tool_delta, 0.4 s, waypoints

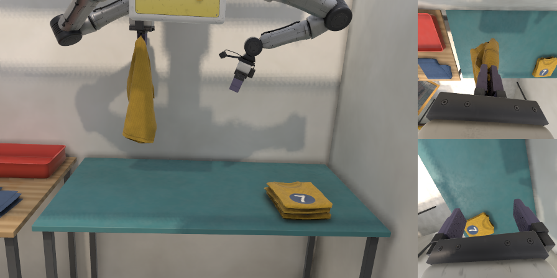R 120 233 1543, -34 94 4, 12 0 99, 94. L -280 84 1663, 1 100 9, 99 1 -13, 6. Base. Camera 668, 1 29 96, 100 -5 0

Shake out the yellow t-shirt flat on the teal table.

R500500500 L500500500500500500501
